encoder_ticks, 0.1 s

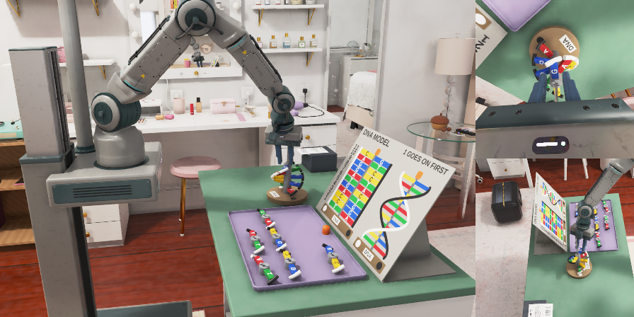R joints 32 41 34 108 -9 29 -62, 578 11 896, 15 28 -95, -89 46 0, 26. Torso joints 533. Base. Camera 259 -1268 1319, 12 95 -30, 99 -13 -2
2408,2516,2430,3282,1948,2377,1346,26,533,0,0,2048

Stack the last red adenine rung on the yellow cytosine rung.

2485,2474,2477,3292,1961,2435,1284,26,533,0,0,2048
